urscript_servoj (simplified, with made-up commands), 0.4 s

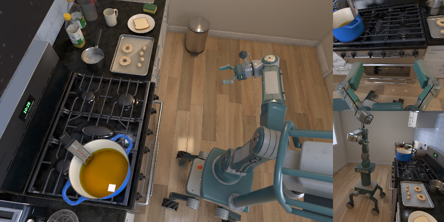R joints 87 -10 110 67 101 82, 217 -266 1278, 89 31 -34, 29 -95 -12, 70. Base. Camera 287 359 2052, 12 -44 -89, -95 -30 2
servoj([1.5114, -0.1788, 1.9282, 1.1711, 1.7686, 1.4272])
rq_move(1)
set_base([0.000, 0.000, 0.0000])

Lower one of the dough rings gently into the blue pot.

servoj([1.5112, -0.1830, 1.9310, 1.1710, 1.7689, 1.4272])
set_base([0.033, -0.119, 0.0694])
